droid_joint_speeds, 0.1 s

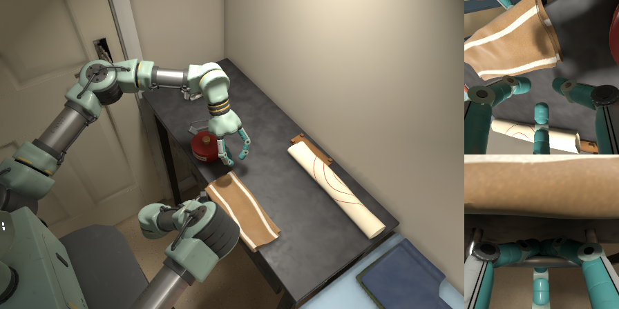R joints 102 -15 -131 108 -163 93 53, 501 91 748, 76 2 -65, -31 -87 -39, 0, tips 0 -9 142, 6 2 140, -6 2 141. L joints 109 31 -109 70 -73 85 102, 601 138 923, 0 -46 -89, -9 88 -46, 30, tips 0 23 147, 19 -11 147, -20 -11 147. Torso joints 220. Base. Camera 256 -357 1732, 34 50 -80, 84 -55 2

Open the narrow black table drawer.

[0.00, 0.00, 0.00, 0.00, 0.00, 0.00, 0.00, 1.00, 0.000, -0.192, 0.139, 0.248, 0.139, 0.209, -0.239, 0.139, 0.209, 0.00, 0.00, 0.00, 0.00, 0.00, 0.00, 0.00, 0.79, 0.000, 0.000, 0.000, 0.000, 0.000, 0.000, 0.000, 0.000, 0.000, 0.000, 0.000, 0.000, 0.00]
